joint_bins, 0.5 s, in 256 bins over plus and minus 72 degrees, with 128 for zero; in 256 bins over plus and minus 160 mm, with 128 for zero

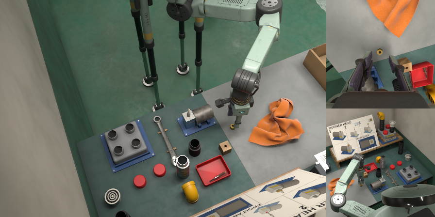R joints -51 100 83 98 80 94 58, 746 5 81, 2 -1 -100, 96 -27 3, 44. Torso joints 587. Camera 1213 -384 1184, -49 12 -87, 35 93 -7

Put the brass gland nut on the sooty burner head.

129 127 130 127 128 128 126 93 128
